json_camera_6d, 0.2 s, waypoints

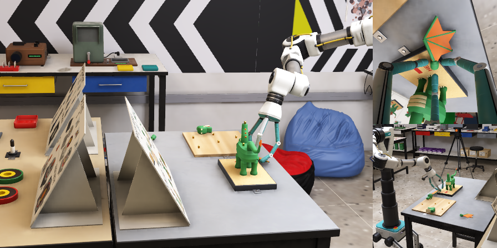R 247 119 1940, -31 95 -8, 64 15 -75, 32, tips 0 -23 200, 19 11 199, -19 11 199. Base. Camera 709, 3 -96 -29
{"arm": {"position": [0.247, 0.119, 1.940], "rotation": [0.701, 0.288, 0.652, 0.641, 0.147, -0.754], "gripper": 0.032, "thumb": [0.000, -0.023, 0.200], "index": [0.019, 0.011, 0.199], "middle": [-0.019, 0.011, 0.199]}, "base": [0.000, 0.000, 0.000]}

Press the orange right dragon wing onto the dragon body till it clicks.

{"arm": {"position": [0.247, 0.119, 1.940], "rotation": [0.701, 0.289, 0.652, 0.640, 0.147, -0.754], "gripper": 0.027, "thumb": [0.000, -0.019, 0.200], "index": [0.016, 0.010, 0.199], "middle": [-0.016, 0.010, 0.199]}, "base": [0.000, 0.000, 0.000]}
